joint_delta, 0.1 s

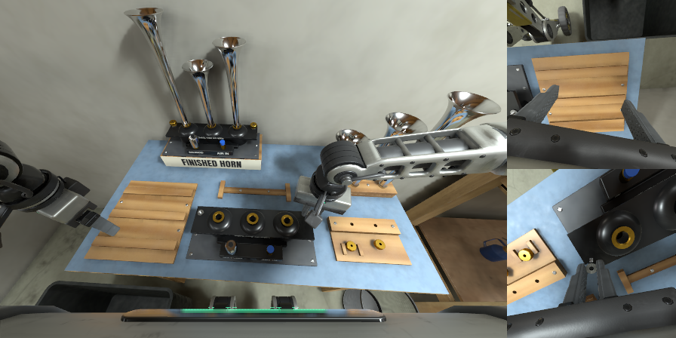R joints 84 47 -109 129 -108 75 -77, 308 -153 83, 0 0 -100, 31 95 0, 16. L joints 122 102 -132 135 -102 87 -164, 261 366 138, 0 0 -100, 34 94 0, 98. Torso joints 458. Base. Head 0 52. Camera 116 0 517, 62 0 -78, 0 -100 0

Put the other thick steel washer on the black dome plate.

R484496486488475484500497 B500500500
